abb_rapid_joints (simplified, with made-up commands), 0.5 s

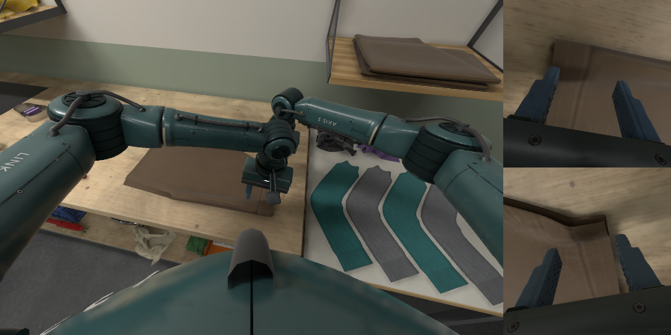R joints 74 18 -85 68 -101 79 61, 548 -64 710, 2 10 -99, -19 -98 -11, 56. L joints 83 5 -102 88 81 -84 72, 412 -25 716, 2 12 -99, 21 97 12, 56. Torso joints 505. Base. Head 0 49. Camera 107 0 1184, 66 0 -75, 0 -100 0
T_ROB_R: MoveAbsJ [73.8,17.7,-85.0,68.4,-101.3,79.0,61.2], v10, fine, tool0;
T_ROB_R: g_MoveTo 55.7;
T_ROB_L: MoveAbsJ [83.2,5.3,-102.4,88.0,81.5,-83.5,72.4], v10, fine, tool0;
T_ROB_L: g_MoveTo 55.9;
Set_torso [504.6];
Set_base [0.0,0.0,0.0];
Set_head [0.0,48.8];

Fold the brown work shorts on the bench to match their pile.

T_ROB_R: MoveAbsJ [70.7,17.2,-85.9,66.3,-102.8,74.9,59.8], v80, fine, tool0;
T_ROB_L: MoveAbsJ [80.3,0.8,-106.5,83.1,79.7,-80.3,73.2], v100, fine, tool0;
Set_head [0.1,48.7];
